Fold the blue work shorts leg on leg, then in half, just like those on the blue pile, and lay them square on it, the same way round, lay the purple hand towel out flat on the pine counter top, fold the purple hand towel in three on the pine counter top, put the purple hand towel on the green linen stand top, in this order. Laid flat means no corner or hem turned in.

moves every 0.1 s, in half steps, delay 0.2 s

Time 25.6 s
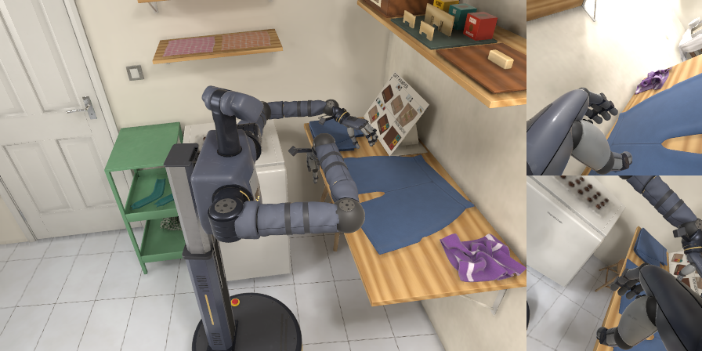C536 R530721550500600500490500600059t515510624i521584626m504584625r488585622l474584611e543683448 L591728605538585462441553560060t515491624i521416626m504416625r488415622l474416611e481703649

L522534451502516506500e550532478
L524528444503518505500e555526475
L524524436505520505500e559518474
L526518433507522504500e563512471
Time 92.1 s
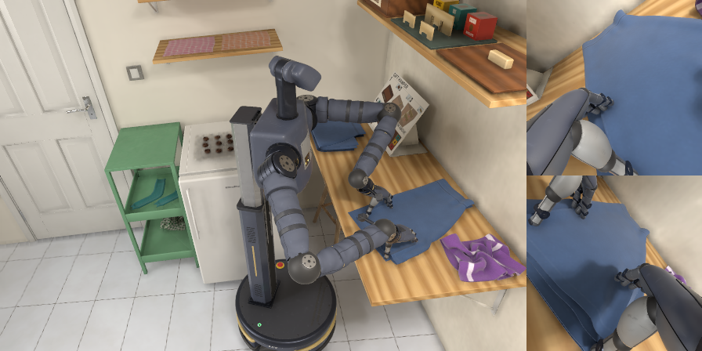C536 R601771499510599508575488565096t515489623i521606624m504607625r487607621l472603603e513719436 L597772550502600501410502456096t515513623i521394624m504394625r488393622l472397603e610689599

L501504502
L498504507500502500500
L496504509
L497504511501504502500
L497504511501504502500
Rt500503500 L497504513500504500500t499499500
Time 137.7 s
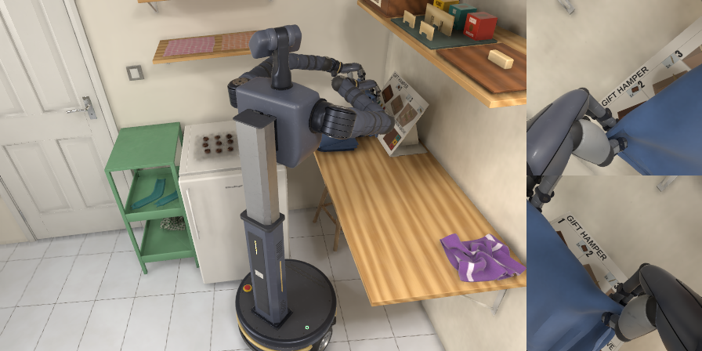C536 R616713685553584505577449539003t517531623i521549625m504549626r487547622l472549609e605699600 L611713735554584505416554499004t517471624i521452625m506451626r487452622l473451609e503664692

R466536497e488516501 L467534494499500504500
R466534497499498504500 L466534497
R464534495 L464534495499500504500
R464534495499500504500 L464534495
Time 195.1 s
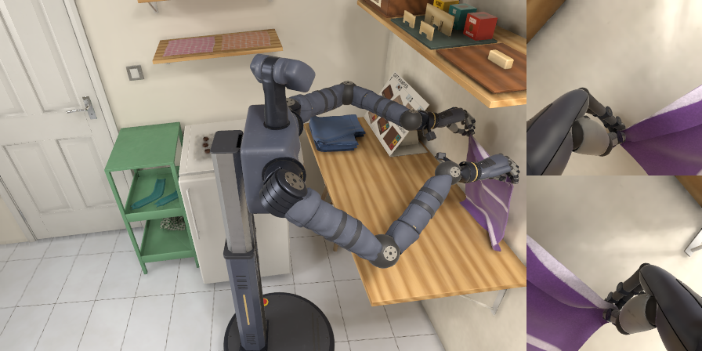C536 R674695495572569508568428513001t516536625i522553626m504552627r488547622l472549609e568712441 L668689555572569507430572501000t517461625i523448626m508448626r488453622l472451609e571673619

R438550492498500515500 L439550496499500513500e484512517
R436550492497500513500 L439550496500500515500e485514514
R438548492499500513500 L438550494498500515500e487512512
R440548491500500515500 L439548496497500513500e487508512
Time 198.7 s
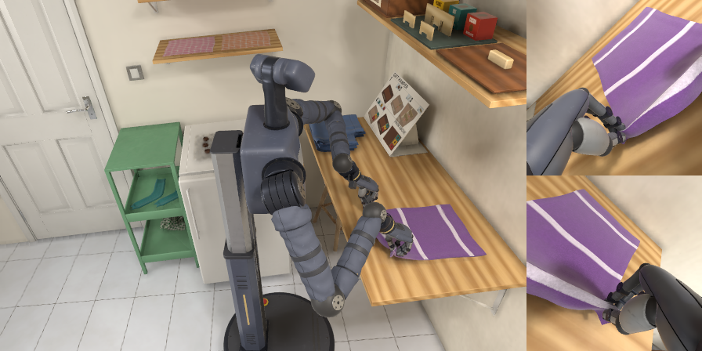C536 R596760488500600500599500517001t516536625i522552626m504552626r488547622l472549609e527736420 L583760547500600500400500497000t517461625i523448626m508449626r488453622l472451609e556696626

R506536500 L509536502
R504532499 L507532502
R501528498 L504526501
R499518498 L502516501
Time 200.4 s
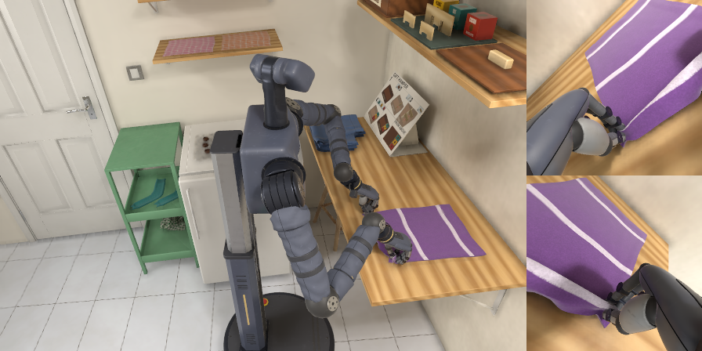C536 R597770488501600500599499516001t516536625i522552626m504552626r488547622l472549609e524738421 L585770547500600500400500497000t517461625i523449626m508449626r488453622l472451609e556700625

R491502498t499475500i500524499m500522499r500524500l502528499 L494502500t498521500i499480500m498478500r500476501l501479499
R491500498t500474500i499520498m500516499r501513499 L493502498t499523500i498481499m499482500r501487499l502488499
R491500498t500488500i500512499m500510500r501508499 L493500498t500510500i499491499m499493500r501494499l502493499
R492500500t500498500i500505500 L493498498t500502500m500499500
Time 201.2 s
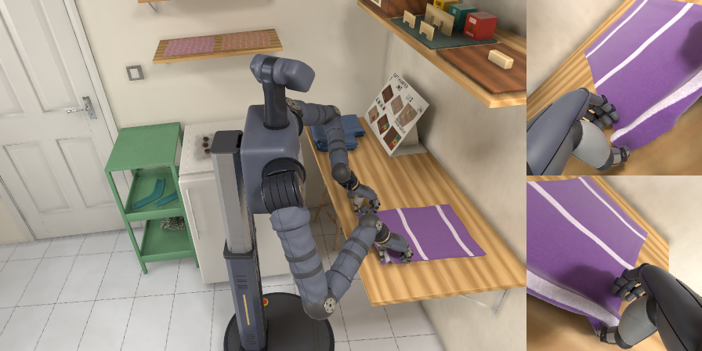C536 R594771487500600500599500516053t515513624i521580625m504580626r488580622l472583609e521738420 L583770547500600500400500497041t515482624i521425625m504425625r488425622l473424609e555701625

R491502498 L493504498
R491502498 L494504500
R491504498 L494504500
R492504500 L492502500
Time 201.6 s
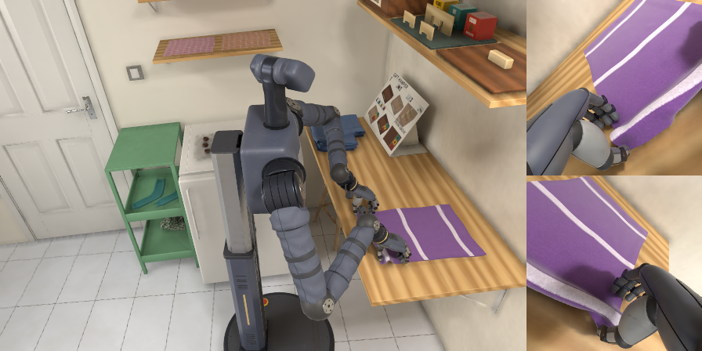C536 R592771487500600500599500516052t515513624i521580625m504580626r488581622l472583609e520738419 L581771547500600500400500497040t515481624i521426625m504426625r488425622l473424609e555702625

R492504500 L492504500
R491504498 L494504500
R491504498 L494504500
L494504500
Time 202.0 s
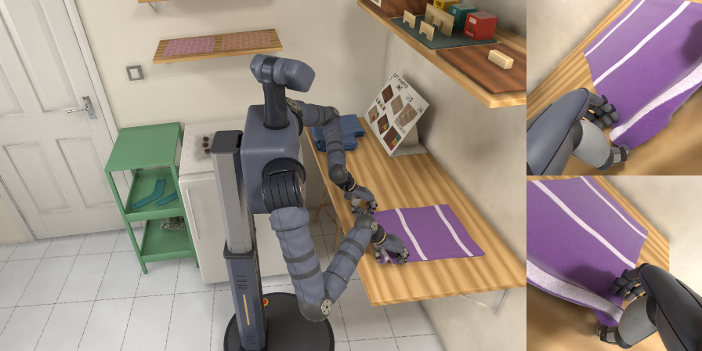C536 R590772487501600500599499516053t515513624i521581625m504581626r488581622l472583609e518738419 L580772547500600500400500497040t515481624i521426625m504425625r488425622l473424609e554702625

Rm501499499
Rm501498499
R498502501
Rt500498500i500501500m500501500r500502500l500502500 Lt500502500i501498501m500499501r500498500l500497500
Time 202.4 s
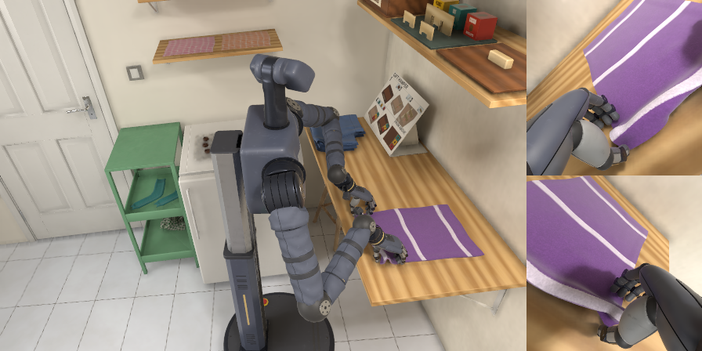C536 R589772487501600500599499516053t515513624i521581625m504581625r488581622l472583609e518738418 L579772547500600500400500497040t515481624i521426625m504425625r488425622l473424609e554703625

R502502499499500504500t500490500i500511500m500511501r500511500l501507500 L502504499501500504500t500512500i501488501m500489501r500490500l500489500
R506502500498500509500t500482500i500522499m500522500r500516500l501513497 L506502500500500508500t501523499i501477499m500478499r500484500l500483498
R511502501498500509500t500483500i500520499m500525499r500514500l500511496 L511504501498500509500t501524498i500475498m500476498r500485500
R513504501i500517497m500520498r500510500l500508496 L513506503t500510499i500481497m500481498
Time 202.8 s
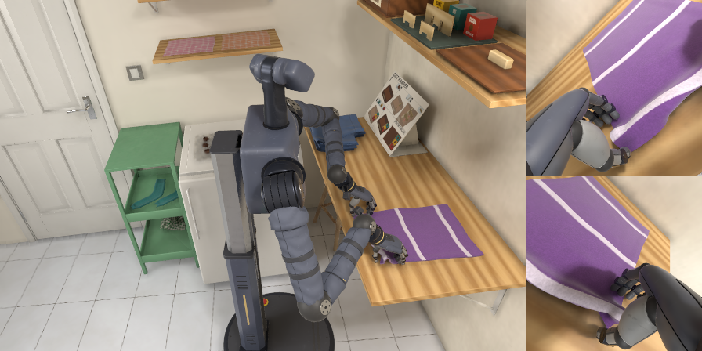C536 R589772487499600500599501516065t515507625i521587626m504586625r488588622l473589609e518738419 L579771547499600500400499497052t515487625i521420626m504420626r488418622l472415610e554703625

R510504499i500510498m500512499l499507497 L511504503t499499500i500490498l500498499
R508504500 L509504502
R508504500i501500500m499501501 L508504500i500500501m499500501
R509504502i500496501m499498501 L508504500i500503501m499502502
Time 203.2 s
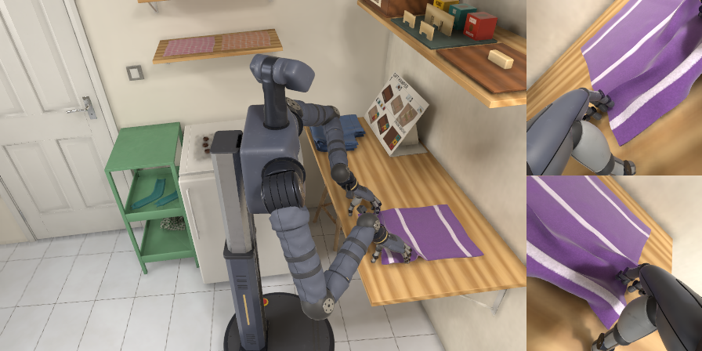C536 R591772487497600499599503516096t515493625i521609623m504610624r487601622l473598606e520738420 L581772547496600500400496497089t515501624i521397623m504398623r488407622l473407608e554701625

R511504501i500496501m499496501 L511504501i500505501m500504502
R511506501i500497501m500495501 L511506501i500505501m500504502
R508506500i500498500m500495501 L511506501i500505501m500504501
R508506500i500501499m500496501 L509506502i500504501m500503501
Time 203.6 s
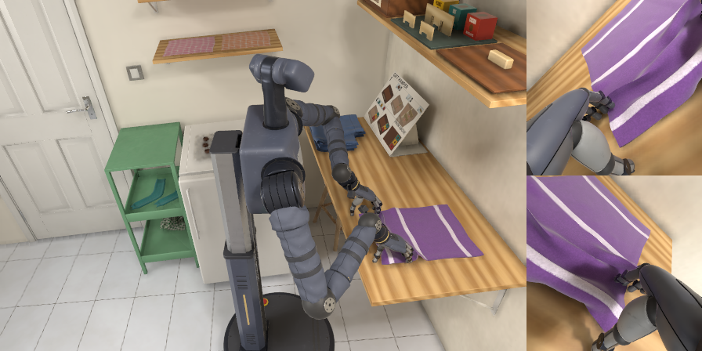C536 R592772487497600499599503516096t515493625i521602625m504606624r487601622l472601604e521738420 L582771547497600500400497497084t515500624i521401625m504402625r488407622l473408608e555701625

R510506499i500501498m500496501 L509508502i500504500
R510508499i500503497m500497501 L509506502m500501500
L507506502
hold
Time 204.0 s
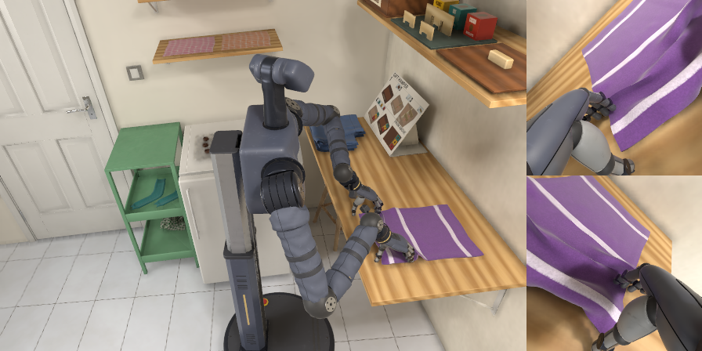C536 R594771487497600500599503516092t515493625i521600626m504601625r487601622l472601604e522738421 L583771547497600500400497497078t515500624i521406625m504407625r488407622l473408608e555701625

Ri500501501 Lm500498501
Ri500499502
Rt500499500i500499502m500502501r500501500 Li500501501
R504506499t500495498i500504499m500508500r500506500l500504498 L505506503t500503501i501497501m500493501r500496500l499495498
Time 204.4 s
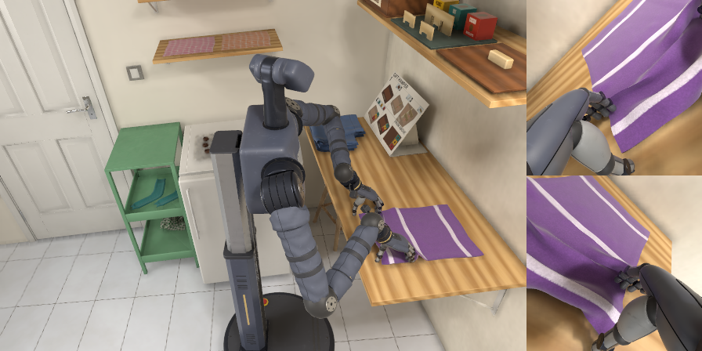C536 R594771488498600499599502516093t515493625i521603624m504599625r487601622l472601604e523738421 L584771547497600500400497497077t515500624i521407625m504408625r488407622l473407608e555701625

R508506500m500510500 Li501496500
R513508501t500497499i500504498m500510499 L507506502i500495499m500492500
R513506501i500506498m500507500
R512506499 L506504500i500497500
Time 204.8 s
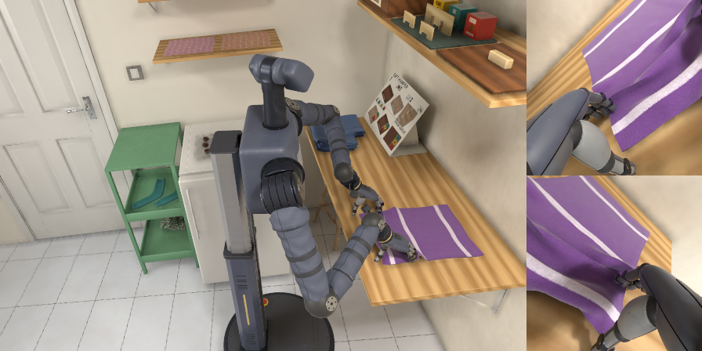C536 R595771488497600499599503516096t515488623i521602625m504606625r487606622l472604603e523738421 L584771547497600500400497497083t514503625i522405626m504405626r487403622l472403606e555701625

R512506499i501505498m499502500 L506504500
R512504499 Li500499500
R512504499i500499500m499499500 L506506500m499498500
R513506501 Li499500500m499499500
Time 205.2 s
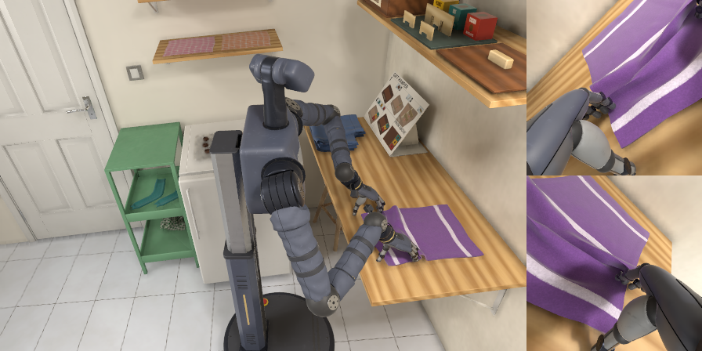C536 R597771488497600499599503516096t515488623i521607624m504610625r487607622l472604602e524738422 L585771547497600500400497497086t514503625i521402626m504401625r487403622l472403606e555700625

R511506501i500501500m499499500 L507504502
R508504500 Li500501500m500500501
Rm500500501
Ri501502499
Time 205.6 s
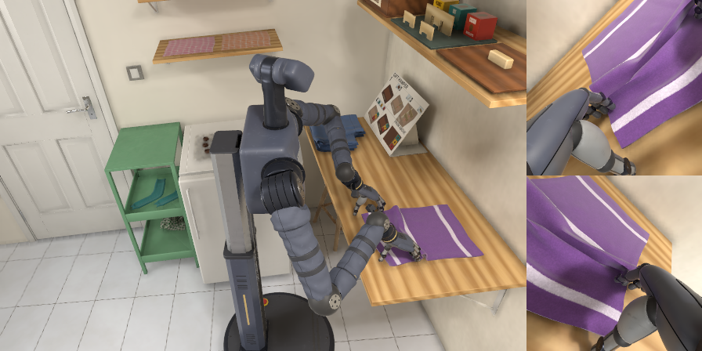C536 R599771488497600499599503516096t515488623i521605625m504607625r487607622l472604602e526738423 L585771547497600500400497497086t514503625i521403626m504402625r487403622l472403606e555700625

hold
R502506499i500501500 Lm500500499
Ri500499501
hold
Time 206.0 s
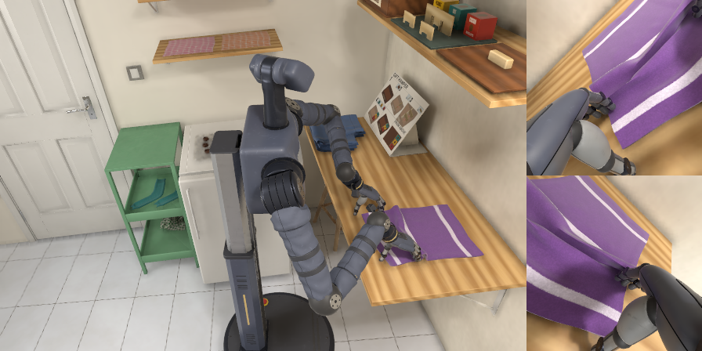C536 R599771488497600499599503516096t515488623i522607624m504607626r487607622l472604602e526738423 L585771547497600500400497497085t514503625i521403625m504403626r487403622l472403606e555700625

Rm500500499
R502504499t500513501i500493501m500492499r500492500l500494503 L502502499t501494500i500508500m500509501r500508500l501507503
R502498499t500517502i500488501m500488500r500488500l500491505 L502496499t501490500i500512500m500513501r500512500l501511503
R502494499t500515501m500487501r500489500l500490505 L500494500t500491499i500512500m500513500r500511500l500511502
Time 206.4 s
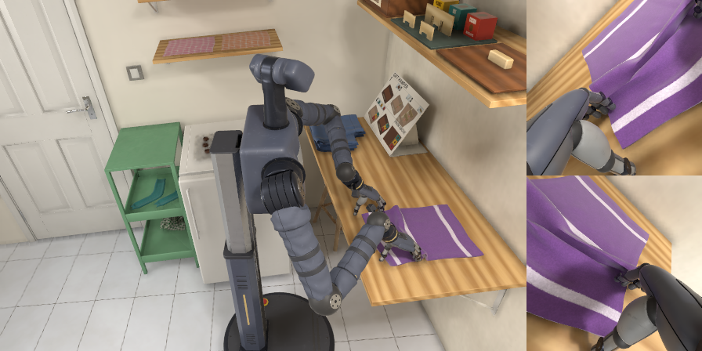C536 R599771488497600499599503516096t515489623i521604625m504606625r487606622l472604603e526738423 L586771547497600499400497497085t515503625i521404625m504403625r487403622l472403606e555700625

R499492498t500512500i500492499m500487501r500489500l500489503 L501492502t500491499i500512500m500512500r500512500l500512501
R499492498t500511500i500492499m500488500r500489500l500489502 L502492499t500490500i500511500m500511500r500511500l500505500
R499492498t500512500i500490500m500488500r500489500l500488500 L503492497t500489500i500505500m500505500r500505500l500505500
R499494498502502499500t500509500i500489500m500488500r500489500 L503494495501500498500t500496500i500504500m500504500r500504500l500504500
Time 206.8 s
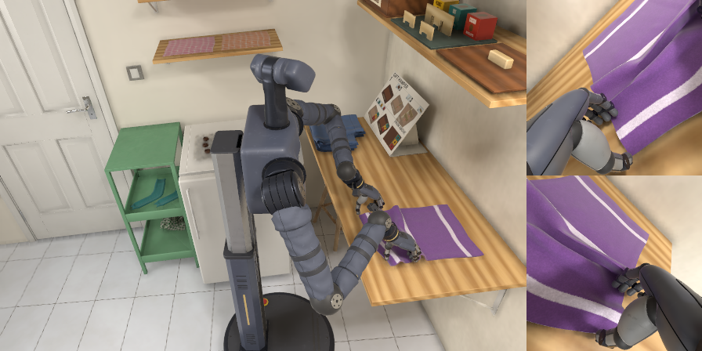C536 R599770488496600499599504516067t515508625i521591626m504590626r488590622l473588610e527738423 L586770548496600500400496497056t515490624i521420625m504420625r488419622l473419609e555700625

R501496496501502498500t500502500i500489500m500495500r500490500l500498499 L505496497t500497500
R499498496t500502500i500495500m500494500r500495500l500498500 L505498497499498498500m500501500r500503500
R499498498499502498500t500499500i500499500m500499500r500497500 L505498497499498498500t500490498i500505499m500503499r500501500
R499498498t501514498i500494499m500494499 L503500497t500498500i500502500m500501500
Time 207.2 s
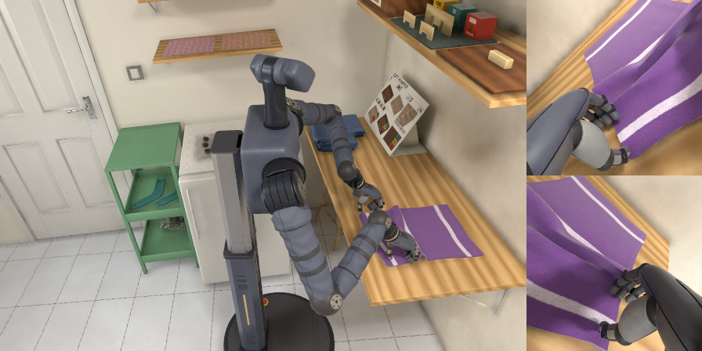C536 R599769487497600500599503515045t515517625i521577626m504578626r488577622l473579609e526737422 L587769547497600500400497497043t515483624i521425625m504425625r488425622l473423609e556700625

R499500496499502498500t500502500i500498500m500499500 L505500497501500498500i500499500
Rt501508498i500494499m500497499 L505500497
R499502496t500495500i500501500m500501500 L503502495499498498500m500499500
R498502499501500498500 L503504495
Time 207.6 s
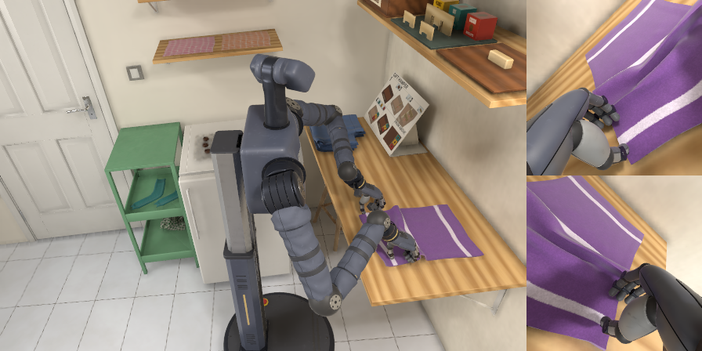C536 R599769487498600500599502514033t515525624i521573625m504573625r488575622l473577609e526737422 L588769546498600500400498496037t515479624i521427625m504426625r488426622l473423609e557700624

R498504499501502498500 L503504497
R499506498 L502504499
R501506498 L500506500
R500508500 L500510500
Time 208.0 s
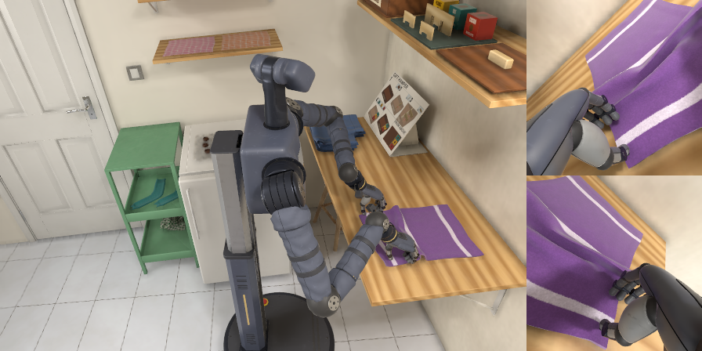C536 R599770486499600500599501513039t515520624i521574625m504574625r488575622l473577609e524738422 L589769545499600500400499495040t515480624i521426625m504425625r488426622l473423609e557701623

R500510500 L500512500
R500508500 L500508500
R500504500 L500504500
L500502500502500499500
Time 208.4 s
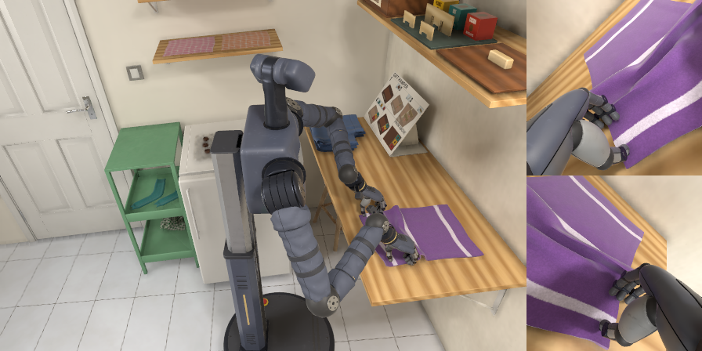C536 R599771486499600500599501513039t515520624i521574625m504574625r488575622l473577609e524738422 L589771545499600500400499495040t515480624i521426625m504425625r488426622l473423609e557702623

hold
Lt500501500
R500504500t500499500i500501500 L500504500
R500506500t499499501 L500506500
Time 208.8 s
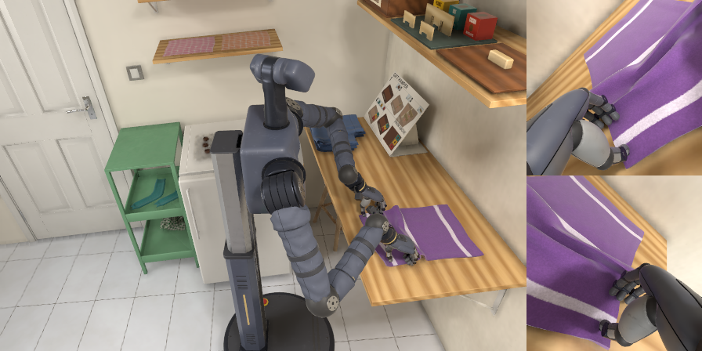C536 R599771486499600500599500513039t515520624i521574625m504574625r488575622l473577609e524738422 L589772545499600501400500495040t515480624i521426625m504425625r488426622l473423609e557702622

R498508501
Lm500500501
R500508500i500501501m500501501 L500506500
Rt500498500
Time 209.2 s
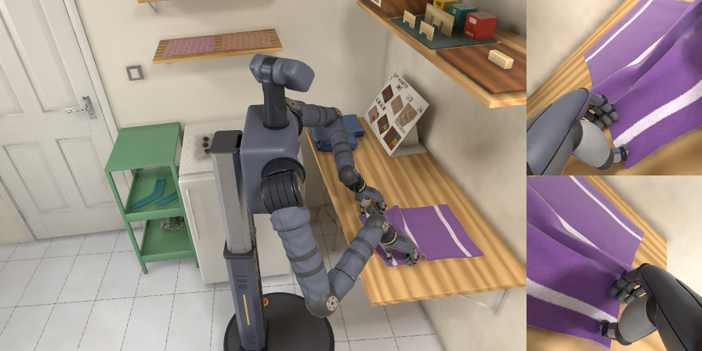C536 R599772486500600500599500513039t515520625i521574625m504574625r488575622l473577609e524738422 L589772545500600501400500495040t515480624i521426625m504425625r488426622l473423609e557702622

Li500500501
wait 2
Rt500498500
Ri500502500m500502500 Li500499500
R494506500 L496506501t500501500
R485506498 L490506501
R478506495 L484506500m500500499
R476506496 L479506499i500500499
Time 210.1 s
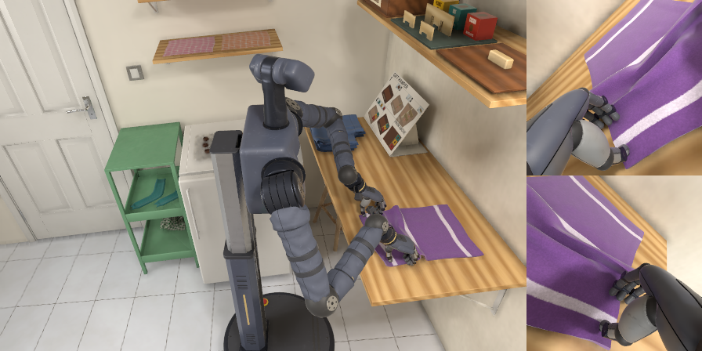C536 R599772486500600500599500513040t515519624i521575626m504575625r488575622l473577609e523738422 L589772545500600501400500495040t515481624i521426626m504425626r488426622l473423609e557702622

R476506496 L479506499
R476506496i500499499m500499500 L480504501i500501499m500501500
R476506496 L482504501
R476506496 L484504500i501501500
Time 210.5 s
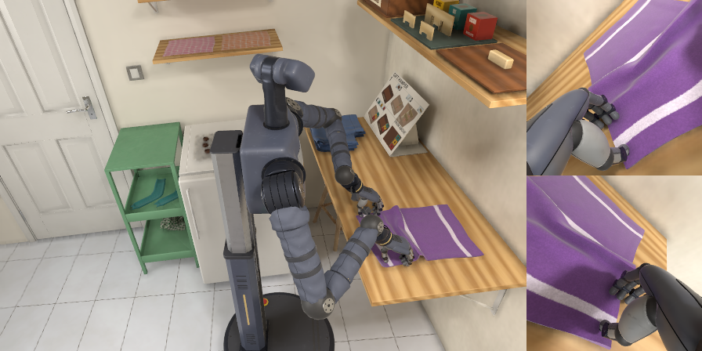C536 R595772485500600500599500513041t515520624i521576626m504576625r488575622l473577609e520738420 L585772545500600501400500495040t515480624i521425625m504425625r488426622l473423609e556703622

R476506496i500499500 L481504499
R476506496m500499501 L481504499t500502501i500501501
R476506496t500497501 L481506499m500501501
R476506496 L482506501
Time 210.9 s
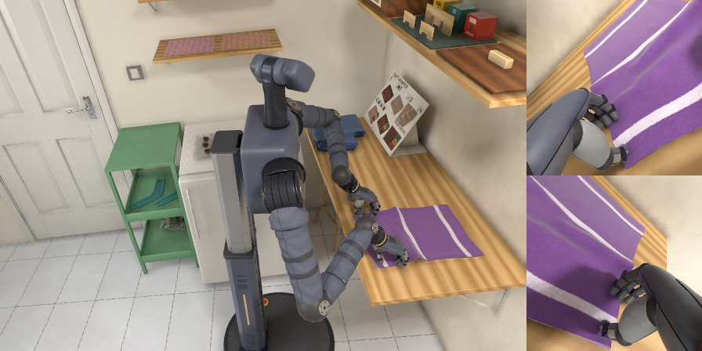C536 R590772485500600500599500513040t515520624i521575625m504575625r488575622l473577609e517738418 L582772545500600501400500495040t515480624i521425625m504426625r488426622l473423609e555704623

R474506496m500498500 L480506501
R476506494t501498500i500499501 L480506501t500503500i500501500
R476506494 L482506501
R476506496 L481506499i500501500
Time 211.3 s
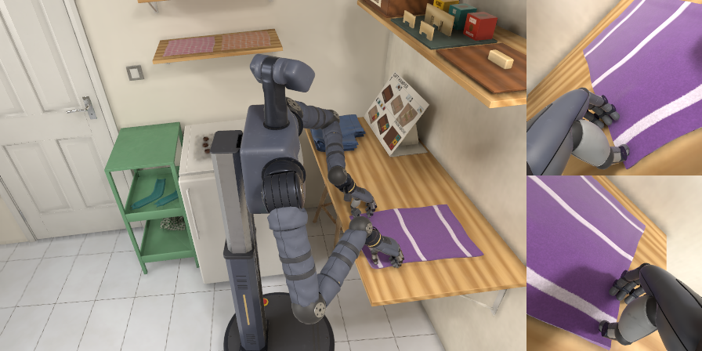C536 R585772484500600500599500513040t515519625i521575625m504575626r488575622l473577609e513738417 L579772545500600501400500495040t515480625i521425626m504425626r488426622l473423609e554705623

R481506497t500498500 L484506500
L490506501
Rm500500499
Ri500499499 Li500501499m500501499
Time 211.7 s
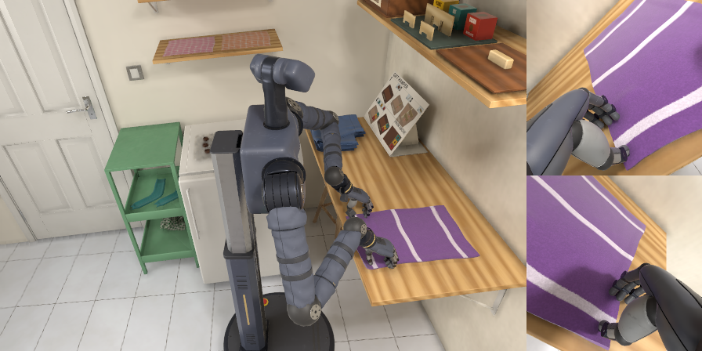C536 R581772484500600500599500513040t516519625i521575626m504574626r488575622l473577609e510738415 L575772545500600501400500496041t515481625i521426626m504426626r488426622l473423609e553706623

Rt499499500
R498500499 L496498501
R498486499 L498486501498500501500t500501499
R499470498499500498500m500500501 L500472500499500496500
R500458500500500492500 L500458500500500492500t500499500i500499501m500499501
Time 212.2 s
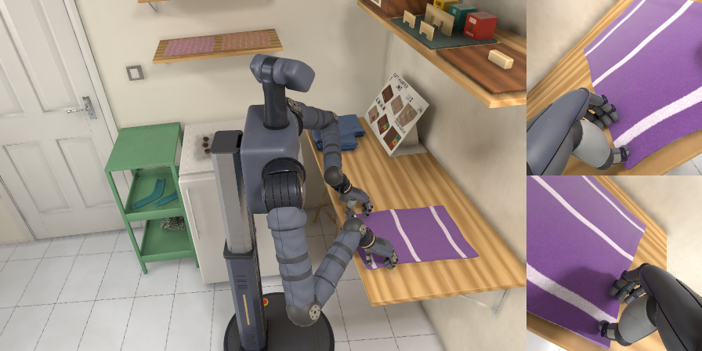C536 R581772483500600500599500513040t515519624i521574625m504574625r488575622l473577609e510738415 L575771545499600501400499496040t515482625i521427625m504426625r488426622l473423609e553706623

R498454499501500487500t500501500 L498454501501500487500
R498454499500500485500 L498454501500500485500e506492498
R498458501501500487500 L496456499501500487500t500499500
R498464501501500489500 L498462499501500489500
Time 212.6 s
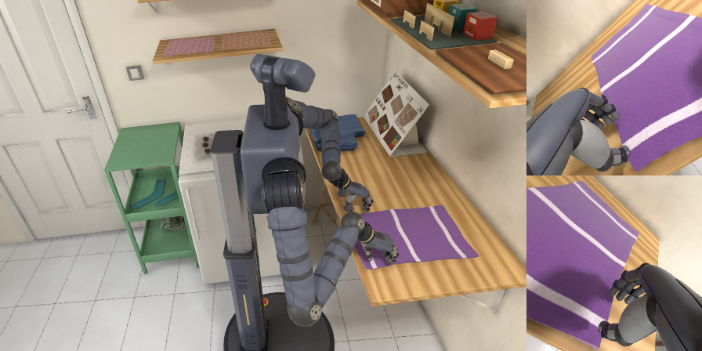C536 R581765483503600500599497513041t515518624i521574625m504574626r488575622l473577609e510738415 L575765545503600500400503496041t515482624i521426625m504426625r488426622l473423609e553705624

R500474500500500492500 L499474498502500491500
R500488500
hold
hold
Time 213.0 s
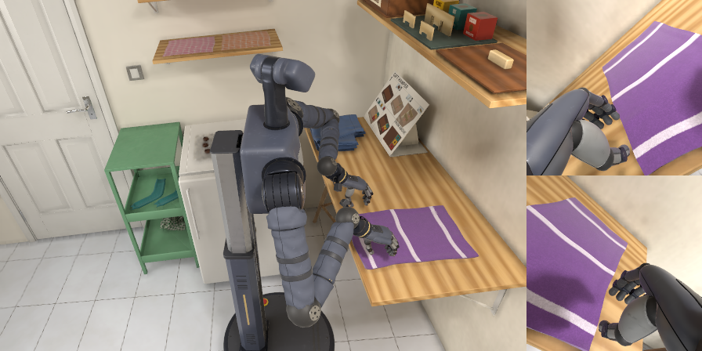C536 R581756483513599501598487513040t515519624i521574625m504574626r488575622l473577609e510737414 L575756545513599501401513495041t515481624i521426626m504425626r488426622l473423609e554704623

hold
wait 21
R493518498502500506500 L496518499500500506500
R489536497501500510500 L489536497499500511500
R487544497501500512500e492496492 L484544496497500513500
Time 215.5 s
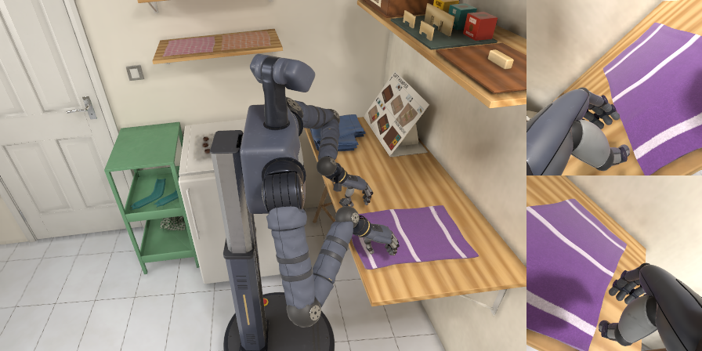C536 R581756483513599501598487513040t515519624i521574625m504574626r488575622l473577609e510737414 L575756545514599501401514496041t515481624i521426626m504425626r488426622l473423609e554705623

R487544497499500513500 L485544498498500515500
R489540499499500513500 L492540500499500513500e499502498
R494534500500500508500 L496534499500500508500
R498528501499500504500 L498528501499500504500
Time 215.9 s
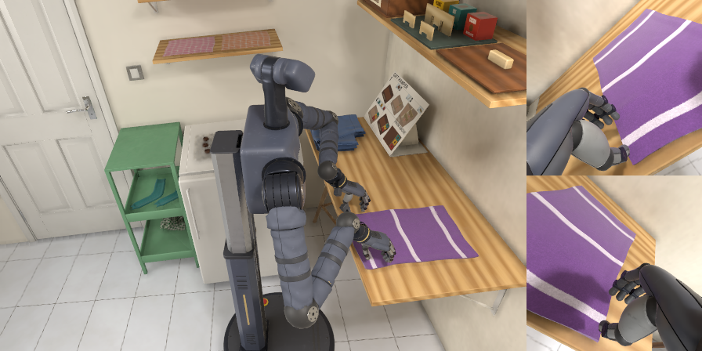C536 R578764483505600501599495513040t515519624i521574625m504574626r488575622l473577609e508737413 L572764544504600500400504495041t515481624i521426626m504425626r488426622l473423609e552707623

R498522501 L498522501
R498512501 L500512500
R500504500
L500500500
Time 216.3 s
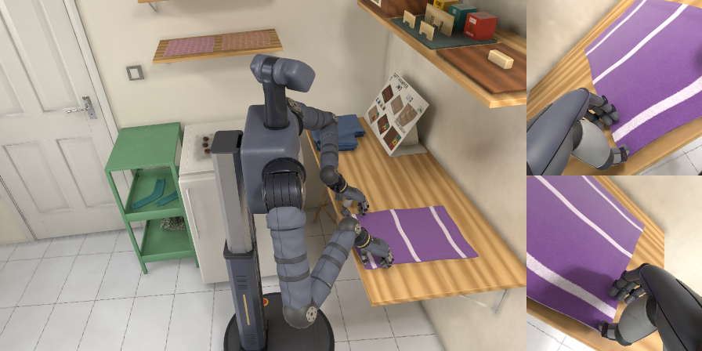C536 R577770483500600500599500513040t515519624i521574625m504574626r488575622l473577609e507737414 L571770544500600500400500495041t515481624i521426626m504425626r488426622l473423609e552707623

hold
R500500500
R500504500 L500504500
R500508500 L500508500
R500510500 L500510500
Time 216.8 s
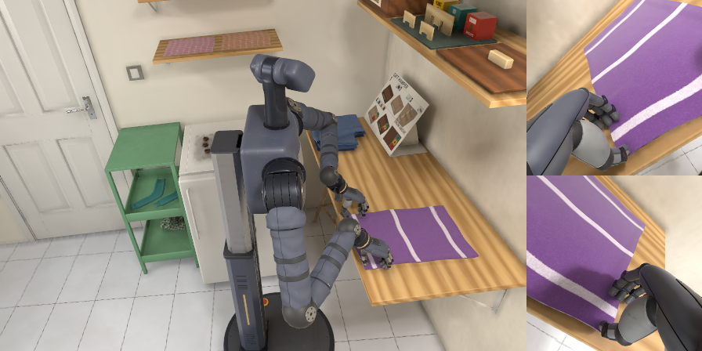C536 R577771483500600500599500513040t515519624i521574625m504574626r488575622l473577609e507737414 L571771544500600500400500495041t515481624i521426626m504425626r488426622l473423609e552708623

R500510500i500501501m500501500 L500510500
Rt500501500
R500508500 L500508500
Ri500501500m500501500
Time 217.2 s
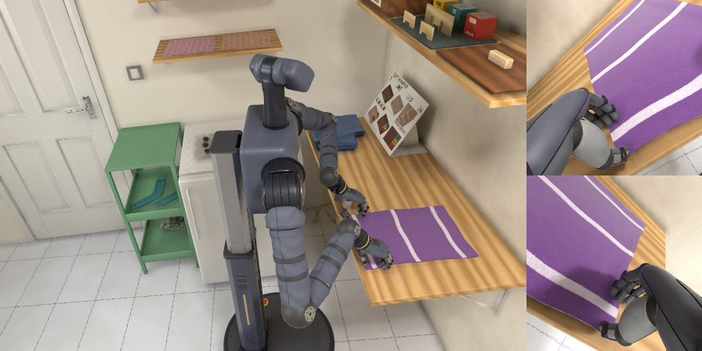C536 R577772483501600500599499513040t515519624i521574625m504574625r488575622l473577609e507737414 L571772544501600500400501495040t515481624i521426626m504426625r488426622l473423609e552708623

L500506500i500500499
Lt500499500
Lm500500499
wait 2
Rt500505500i500496500m500497500r500495500l500496500 Lt501495499i500501500m500501500r500504500l500504500
Ri500495500m500496500r500494500l500495500 Lt501483497i500507500m500504500
Rt500505500i500495500m500496500r500494500l500495500 Lt503470492i500514498m500508499
Rt500505500i500494500m500496500r500494500l500495500 L500508500t504466488i499518496m500510498r500503500l500503500
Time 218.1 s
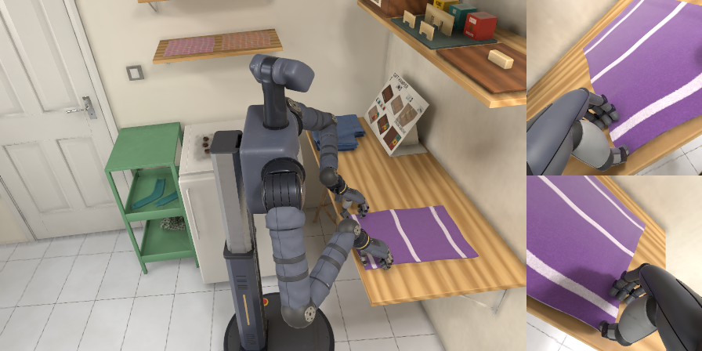C536 R577772483501600500599499513039t515519624i521573625m504574625r488574622l472576609e507737414 L571772544500600500400500495040t515480624i521426625m504425624r488426622l473424609e552708623

R499506498t501505500i500494500m500496500r500494500l500495500 Lt503475489i499517495m500510498r500505500l500505500
Rt501506500i500494500m500496501r500494500l500495500 Lt501486494i500514496m500509499r500507500l500507500
Rt500506500i500493500m500496501r500494500l500495500 Lt501486494i500514496m500508499r500506500l500506500
Rt500506500i500493500m500495500r500494500l500495500 L498506501t501485493i500515495m501508498r500505500l500505500
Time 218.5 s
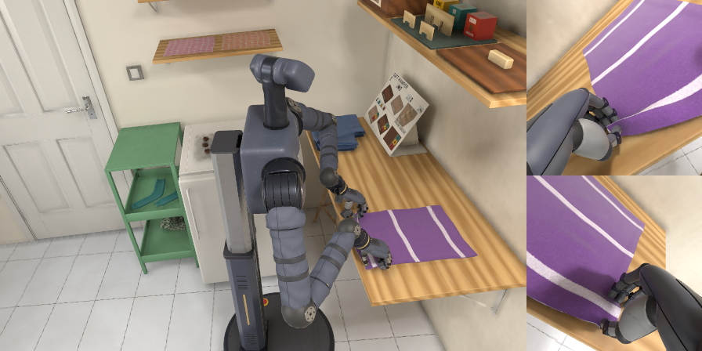C536 R577772483501600500599499513030t515523625i521567626m504568625r488565622l472569609e507737414 L571772544501600500400501495002t517453617i520437623m504435623r488432622l472429609e552708623

R498508501t500506500i500493500m500494500r500494500l500495500 L498508501t501483492i499517495m501509498r500504500l500504500
Rt500506499i500492499m500494499r500494499l500495500 Lr500503500l500503500
Rt500507500i500492499m500494500r500494499l500495500 Lt501483491i499518494m500509497r500503500l500503500
Ri500492499m500495500r500494500l500495500 Lt502481490i499519493m500510497r500503500l500503500
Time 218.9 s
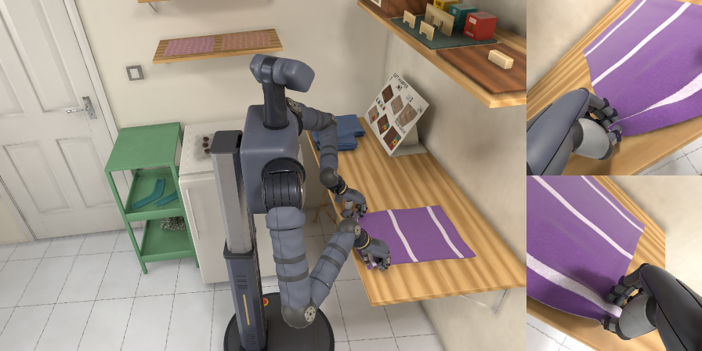C536 R577772483501600500599499513018t515529625i521561626m504563626r488558622l472563609e507737414 L571772544501600500400501495000t518453618i521438624m504437624r488439622l472437609e552708623

Rt500507499i500493499m500495500l500495500
Rt501502499i500493499m500494500r500495500l500495500 L497508503
R499508498i500493498m500494499l501495500 Lt502480489i500519493m501510496r500501500l500501500
Rt501511497i499494498m500497498r500498500l501495500 Li500520493l500501500
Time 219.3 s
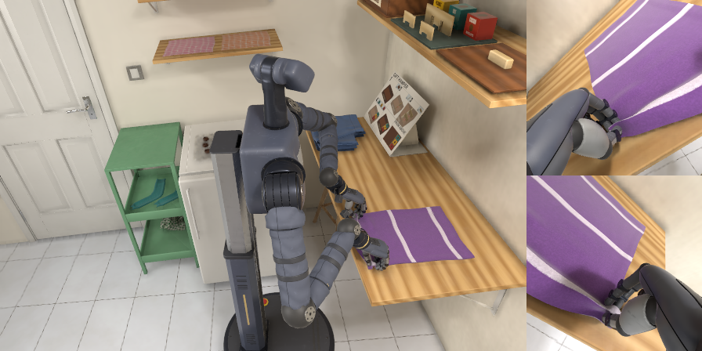C536 R577772483501600500599499513010t514531626i521555626m504558626r487551622l472557609e507737414 L571772544501600499400501496000t517453619i520438625m504439624r488442622l472440609e552708623

Rt502527491i498488495m500494496 L499508502r500501500l500501500
Rt504539483i498482491m501491495 Ll500501500
Rt506541480i498479489m501490495 Lt502479488m500510496r500501500l500501500
Lt502478488i500520492
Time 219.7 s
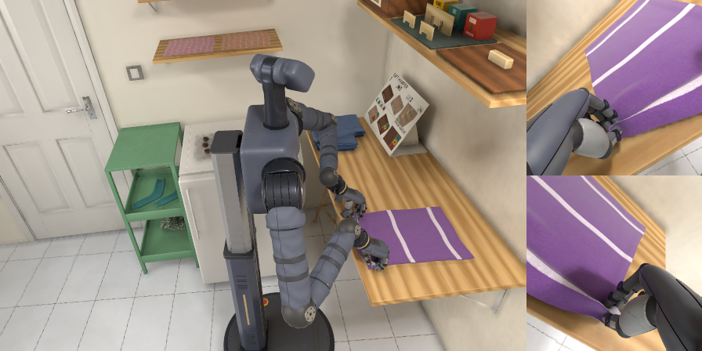C536 R577772483501600500599499513006t514533625i521551626m504555625r487548622l473550609e507737414 L571772544501600499400501496000t518453619i520438625m504440624r488443622l472441609e552708623

R499508498l500499500 Lr500501500
Rm501491496r500499500 Ll500501500
Ri498479490m501490496 L498506501i498521492m501509497
Lr500501500
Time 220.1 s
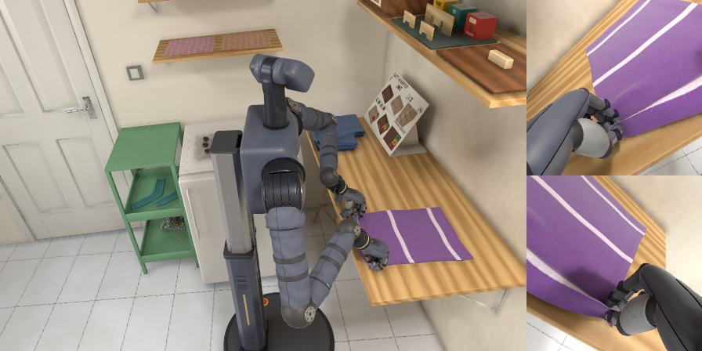C536 R577772483501600500599499513001t513536624i521551625m504554624r487548622l473549609e506737414 L571772544501600499400501495000t519453620i523439625m503442624r488445622l472442609e551708623

L498508501t501478488
Rt507539480 Lm501509496r500501500l500501500
Lt500477487
Lr500501500
Ri498479489 Li496521491
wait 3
